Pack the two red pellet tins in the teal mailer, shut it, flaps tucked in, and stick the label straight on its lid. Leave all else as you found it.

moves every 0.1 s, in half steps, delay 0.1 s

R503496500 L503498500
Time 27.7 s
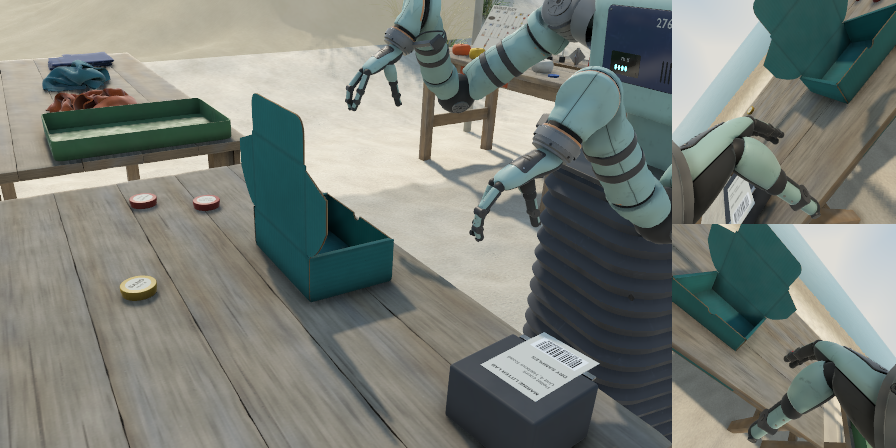C524 R520571554500600500406500466081t513490603i518589604m503590605e573576607 L559588446500600500594500534080t513510603i518411604m503410605e630595470

Le502502487
L502496499e505504469
R503496497 Le506504461
L503498497
hold
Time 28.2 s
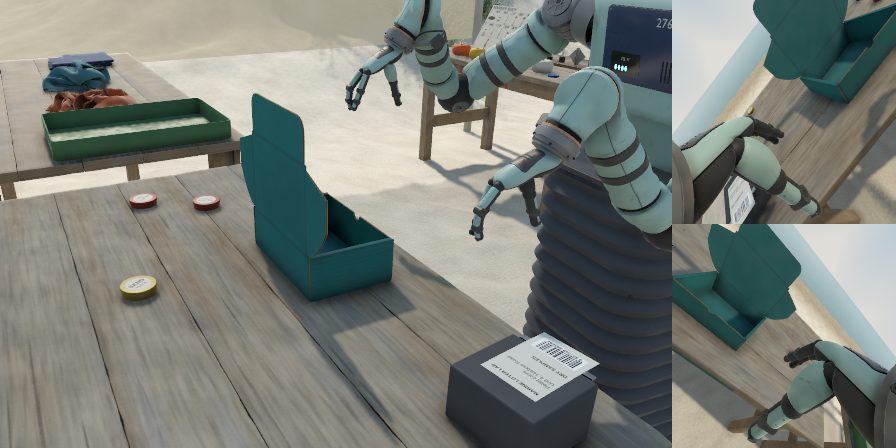C524 R520571554500600500406500466081t513490603i518589604m503590605e573576607 L559588446500600500594500534080t513510603i518411604m503410605e631596465

hold
hold
B502496502
B507488506
B514478511
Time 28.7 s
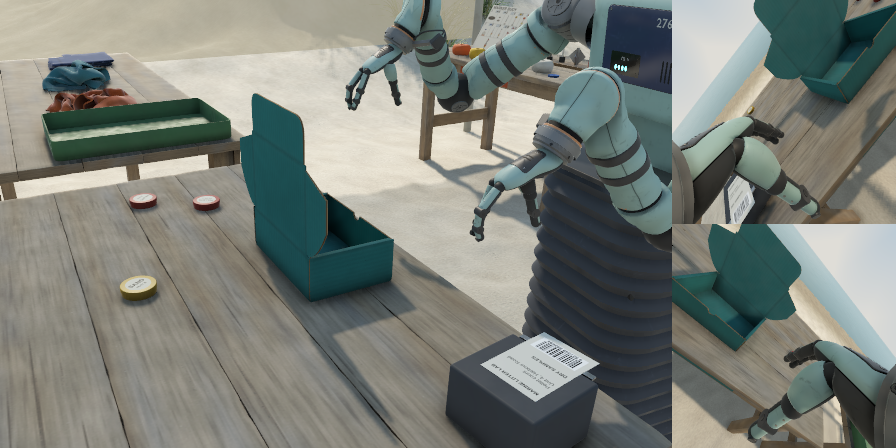C524 R520570554500600500406500466081t513490603i518589604m503590605e572576608 L559588446500600500594500535080t513510603i518411604m503410605e631596465

B520469516
B525461520
B529455523
B533450525
B535447527
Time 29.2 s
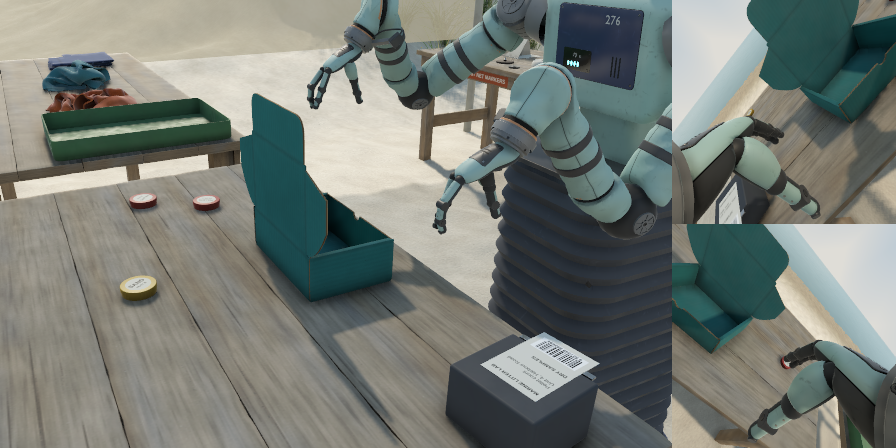C524 R498571559501600500409500459081t513490603i518589604m503590605e550576615 L545589454500600500591500541080t513510603i518411604m503410605e617596477

B535446528
B534447528
B533450526
B530454523
B525460520
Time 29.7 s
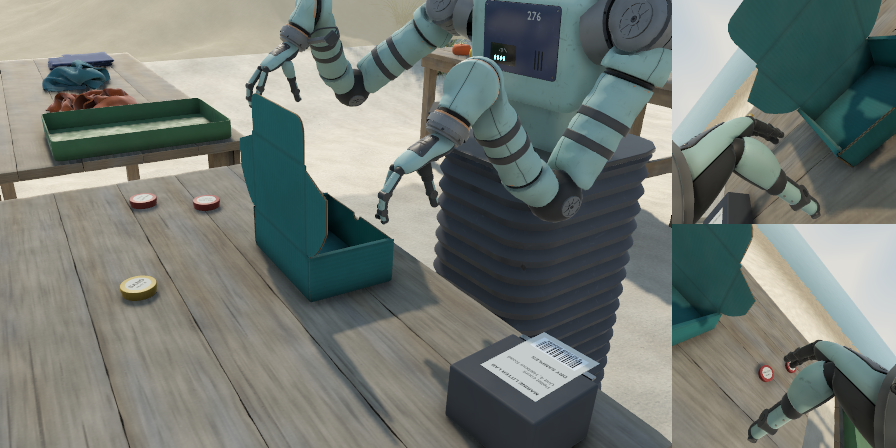C524 R467571563501600500414500450081t513490603i518589604m503590605e512576624 L524588463500600500586500550080t513510603i518411604m503410605e594596493

R507494496 B520468517
B515477512
B509486507
hold
hold
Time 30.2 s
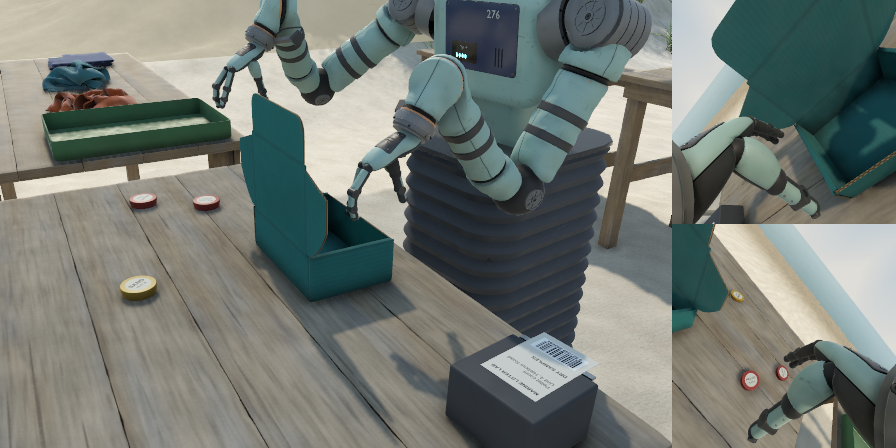C524 R452571563501600500416501446081t513490603i518589604m503590605e492576627 L515589467500600500584500555080t513510603i518411604m503410605e582596501

R502504496500496500500 L505494496497506503500 B500500500
R490518495500488500500t500502501i500498501m500498500 L500492494495516504500t500498501i500502501m500502500e514500464
R472540492500478500500t500505501i500497501 L495488491491530505500t500495501i500503501e533500431
R463556485500470500500t500502501i500498501 L495482486487540509500t500498501i500502501m500502500e549494404
R462564480501464502500t500501500i500498500m500498500 L501480480486546512500t500495501i500504501m500504500e561486391
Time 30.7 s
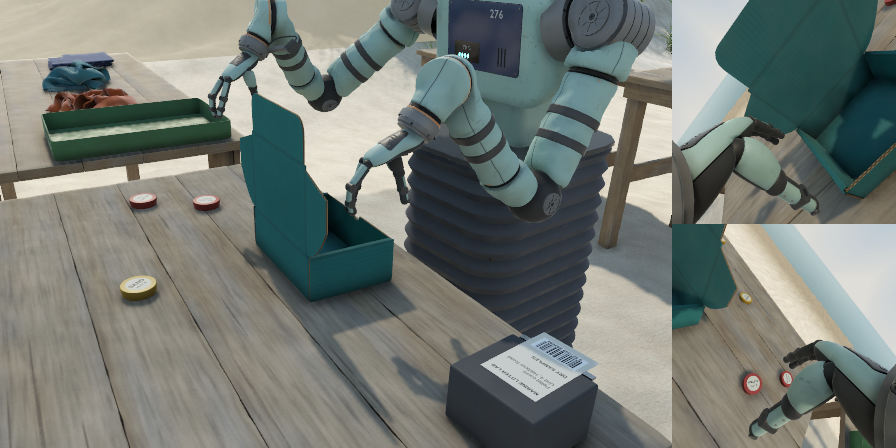C524 R449577562501600500424501436081t513493604i518587605m503588605e495580624 L514587465496600495592506540080t513507604i518413605m503412605e585596493

R460568479500460503500t500501500i500497500m500497500 L504480478486552512500t500498500i500503500m500503500e553482409
R459570480498458501500t500505501i500499500m500499500 L503478479485552513500t500496501i500501500m500501500e540482439
R457572481498458501500t500511502i500498501m500498501 L501478480485552513500t500490501i500502500m500502500e529484457
R459568483500462503500t500502500i500501499m500497500 L500480482484552512500t500499500i500498499m500504500e521484463
R463560485500466503500t500505501i500502500 L499480480484552512500t500499499m500505500e514484467
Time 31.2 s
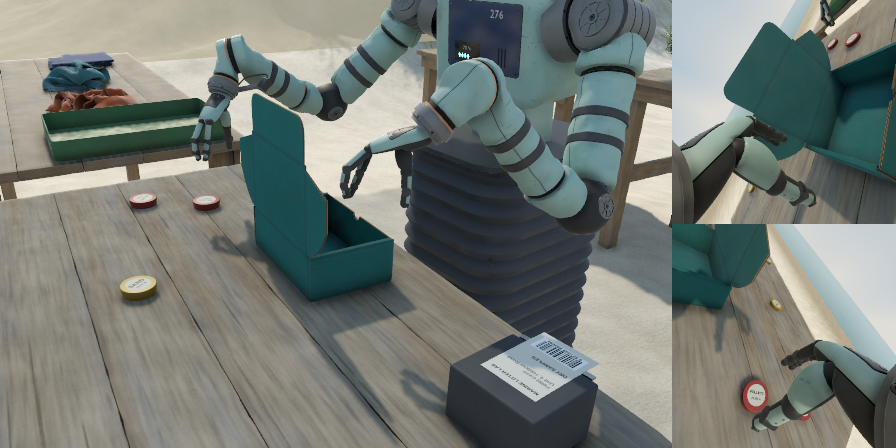C524 R437597556501600500453501412072t513499605i518581607m503586606e498584618 L514582459481597485598518491069t513500605i517421607m503416605e597592472

R474542488498476501500t500496499i500504499m500499500 L500478479485552513500i500496498m500504500e508482469
R485522492498486501500t500501500i500501500m500499500 L502478477484552512500t500498499i500496498m500504500e503480470
R496508495t500509500i500493501m500497500 L502478477484552512500i500496498e499478472
R502498499501498502500t500498500i500498500m500501500 L500480479484550512500t500497500i500499498m500504500e493476471
R503496503t500504500i500498500m500497500 L500480479484550512500t500490501i500498500e489474472
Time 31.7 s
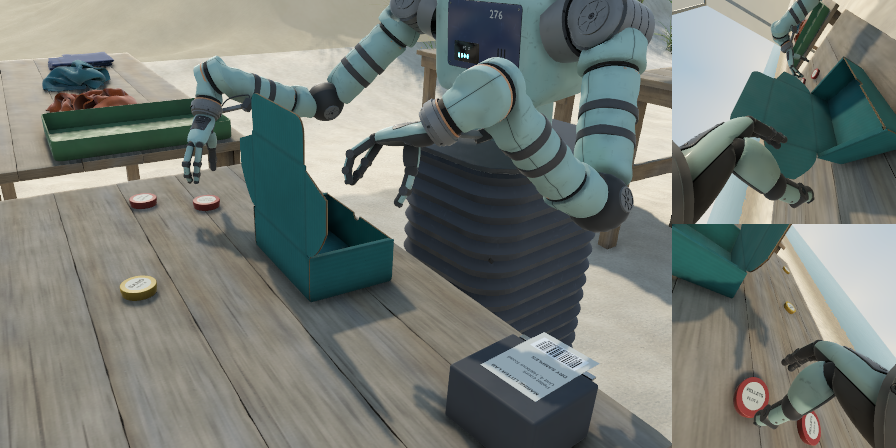C524 R432606553500600500468500405069t513501605i518582606m503582605e496583614 L513577453464592485581523447065t513499604i517421607m504421605e599587464

Rt500493499i500503499m500501500 L500480479484552512500t500496500i500495498e484470472
Rm500499500 L499480480484552512500i500500499m500503500
Rm500501500 L499480477484552512500t499500500i500507499m500504500
L499478477484552512500
L499478477484550512500t500497500m500504500
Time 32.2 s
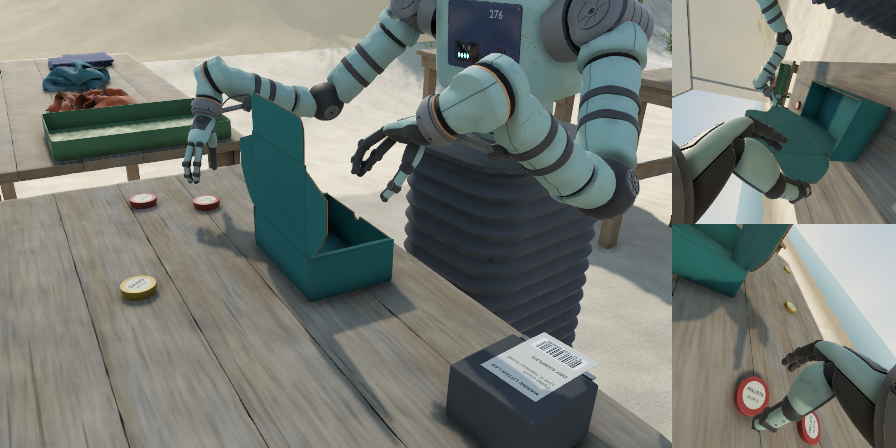C524 R432606554500600500468500405072t513497605i518582606m503582605e495583614 L511571446447584495538518409056t513494604i517424607m504427605e596578455

L500478479482550513500i501505499
L500478479484550512500t500493500i500501500m500503500e466452476
L499480480485548510500t500499500i500501500
L497482481485544510500t500498500i500504500m500503500
L498484486488532508500i500504500m500502500
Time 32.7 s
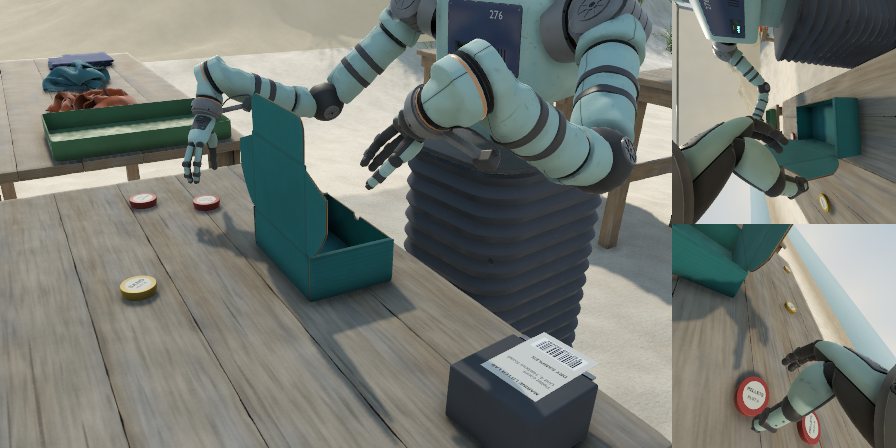C524 R432606554500600500468500405073t513497605i518582606m503582605e495583614 L510567441439578509494507400048t513489605i518427606m504430605e588564448

L501488492493520504500i500504500
Lt500494500i500503500m500502500
Lt500489499i500505500m500504500
Lt500501500i500501500m499500500
L501498502498500501500m500499500
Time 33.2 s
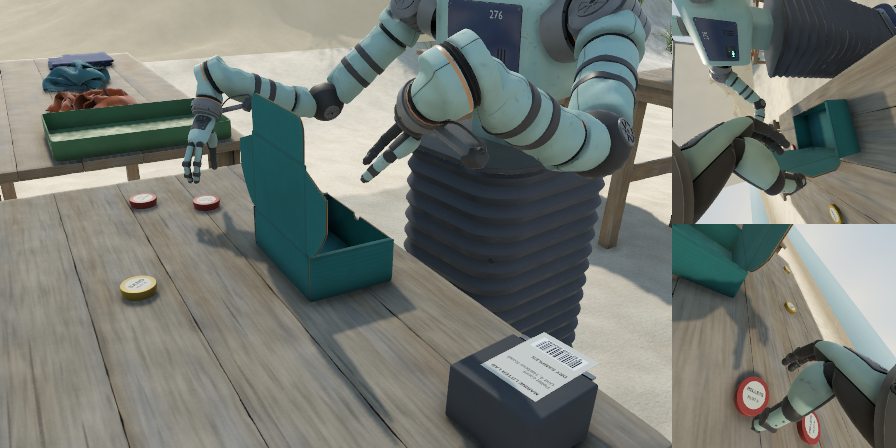C524 R432606554500600500468500405073t513497605i518582606m503582605e495583614 L510565439438577515477500403036t513483604i518434606m504434605e585558445

Lm500498500
hold
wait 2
L504496505
R501494502 L504494505
hold
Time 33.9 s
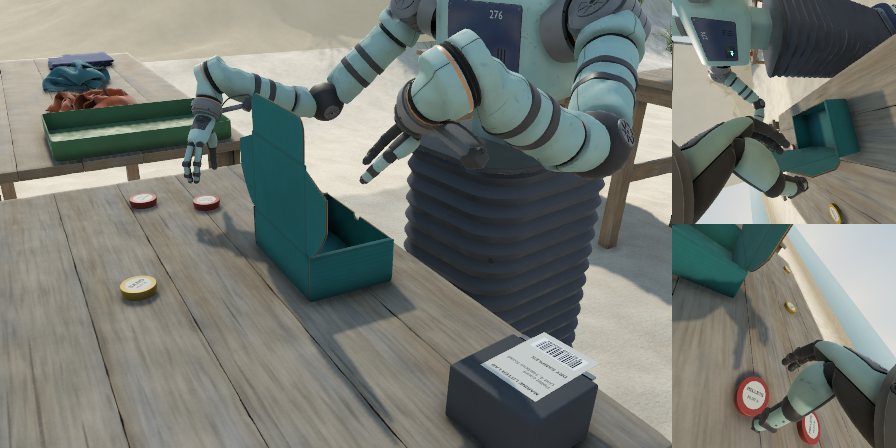C524 R432606554500600500468500405073t513497605i518582606m503582605e495583614 L510565439437577515477500403043t513489604i518433606m503433605e585558445

hold
hold
R501508502
R501520502
R501538502
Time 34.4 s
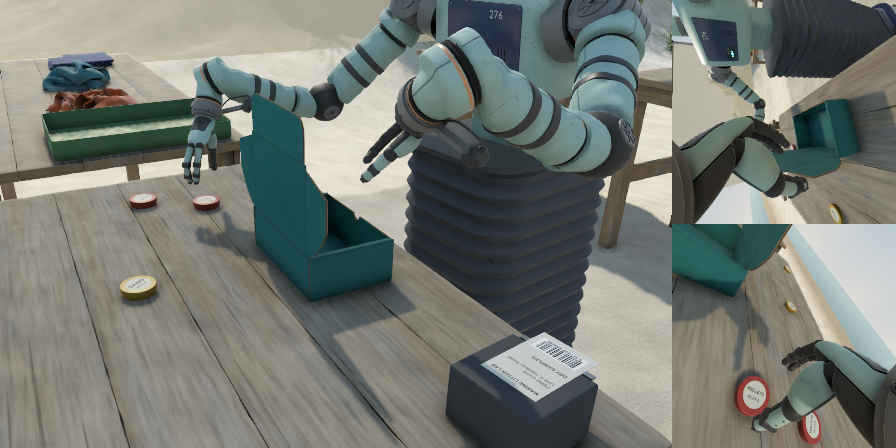C524 R432607554500600500468500405073t513497605i518582606m503582605e496583614 L510565439437577515477500403043t513489604i518433606m503433605e585558445

R501550502
R501550502
R502542499t500503500i500499500m500498500
R502528499t500502500i501500500m500499500
R501516502t500507501i500497501m500498500
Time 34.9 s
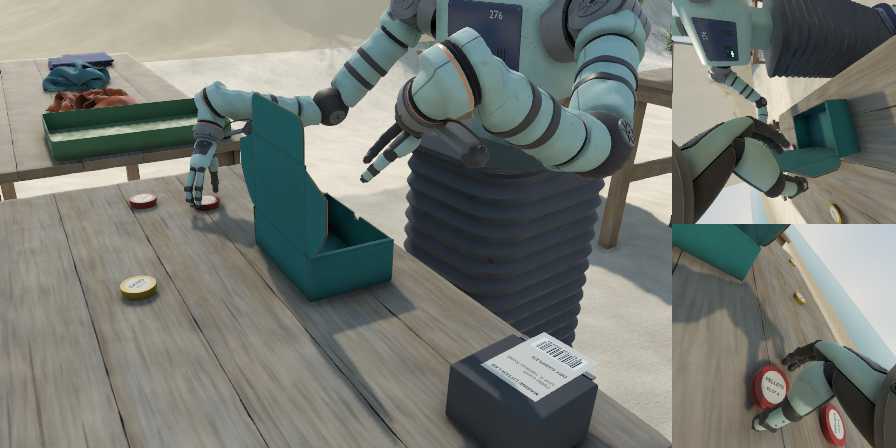C524 R431620553500600500468500405071t513498605i518581606m503581605e498585613 L510565439437577515477500403043t513489604i518433606m503433605e585558445

R503506503t500501500i500497500m500497500
Rt500505500m500498500
Rt500499499i500502499
Rt500501500i500498500m500497500
Rt500506500i500491500m500491500
Rt500510500i500489500m500488500
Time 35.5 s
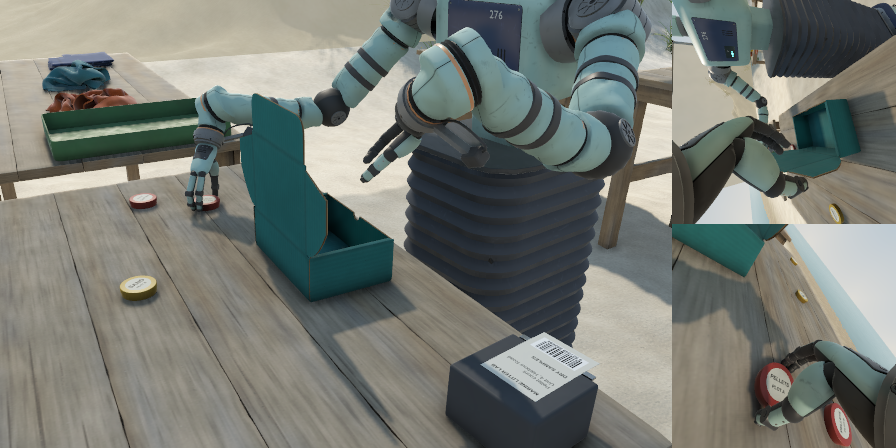C524 R431622554500600500468500405064t513502605i518578606m504578605e499586612 L510565439437577515477500403043t513489604i518433606m503433605e585558445

Ri500491500m500495500
Rt500499500i500502500
Rt500505500i500499500m500499500
Rt500511499i500494499m500496499
Rt500515499i500491499m500495499
Rm500494499
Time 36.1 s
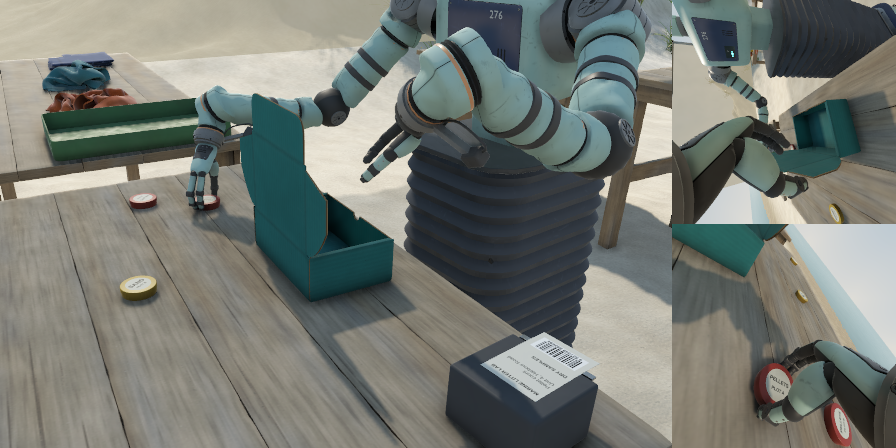C524 R431622554500600500468500405053t513507605i518572606m503571606e499586612 L510565439437577515477500403043t513489604i518433606m503433605e585558445

Rt501516498i499490499m500492499
hold
hold
hold
R503476500
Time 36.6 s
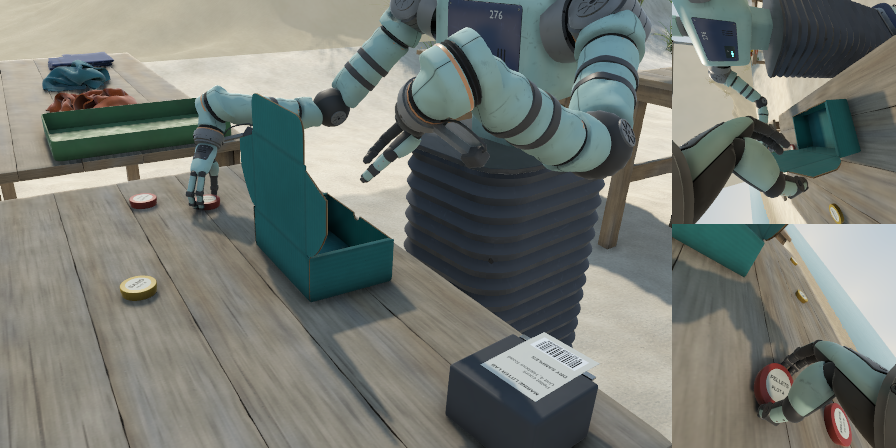C524 R431622554500600500468500405050t513508604i518571605m503570605e499586612 L510565439437577515477500403043t513489604i518433606m503433605e585558445

R512456495
R538450483
R566452469500502500500e524518497
R582454460499504498500
R589456457499504498500
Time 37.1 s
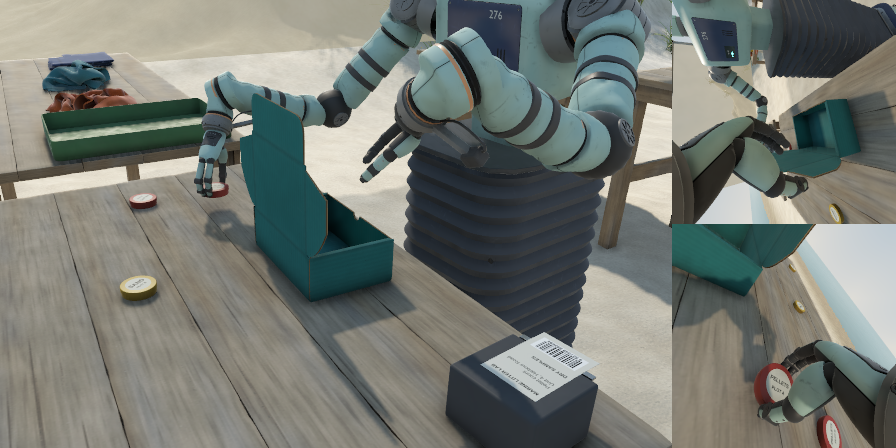C524 R437614551500600501468500405050t513508604i517571605m503570605e501588613 L510565439437577515477500403043t513489604i518433606m503433605e585558445

R591458455500504500500
R590460454500504500500e524518479
R586464449e522514468
R579468445499502498500e518510460
R574472438499504498500
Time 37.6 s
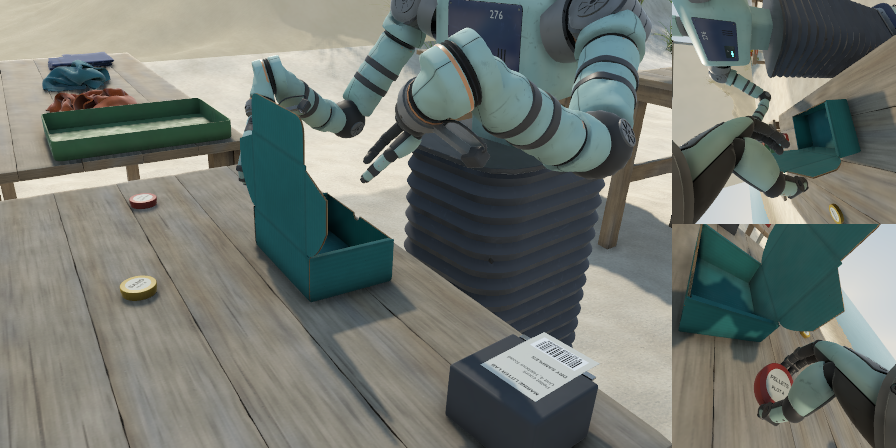C524 R463602537499600500464500407050t513508604i517571605m503570605e509593609 L510565439437577515477500403043t513489604i518433606m503433605e585558445

R568478432
R562482425e498492449
R557488419499502498500e483482453
R550494414e468472457
R546498410t499516499e459462453
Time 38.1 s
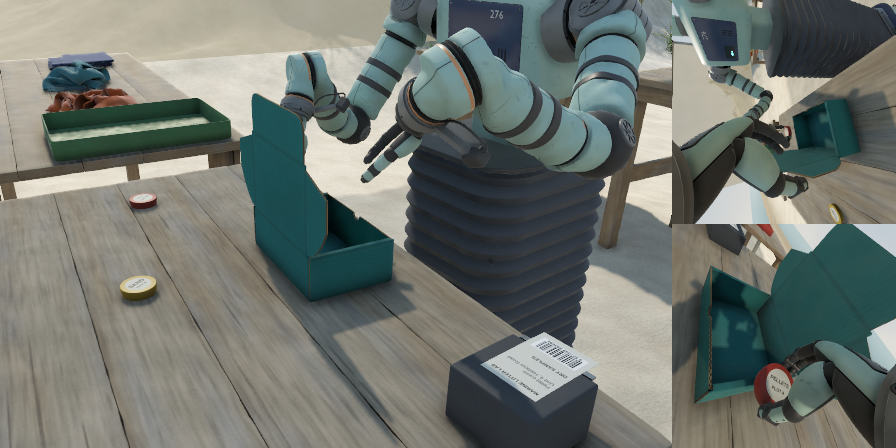C524 R480597519500600500462500407050t513508604i517571605m503570605e510592596 L510565439437577515477500403043t513489604i518433606m503433605e585558445

R540500406e463458445
R539502405e464450441
R539502408e462440438
R536500416499502498500e467436438
R524500439e476448452
